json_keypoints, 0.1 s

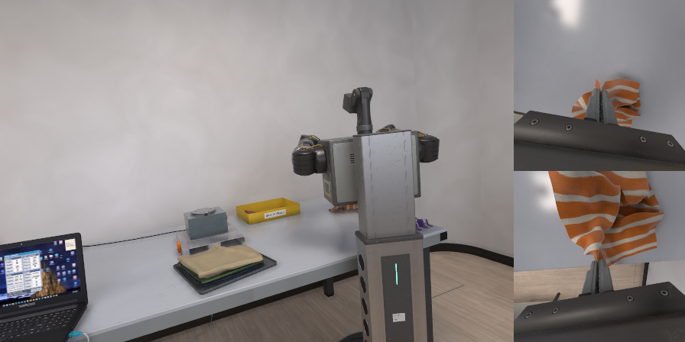R 660 -169 126, -1 3 -100, 87 49 0, 2. L 582 -15 127, 2 -3 -100, 91 42 1, 3. Base. Camera -1222 456 545, 99 1 -12, 0 -99 -11
{"right": {"points": [661.7, -172.0, 246.0, 650.4, -174.0, 126.1, 669.9, -163.1, 126.1]}, "left": {"points": [579.8, -11.8, 246.9, 592.6, -10.7, 127.1, 571.8, -20.2, 126.9]}, "base": [0.0, 0.0, 0.000]}

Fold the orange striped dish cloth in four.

{"right": {"points": [658.0, -163.9, 274.8, 647.1, -166.0, 154.9, 665.1, -157.4, 154.8]}, "left": {"points": [579.8, 11.0, 274.8, 592.5, 12.5, 154.8, 568.7, 3.1, 154.8]}}
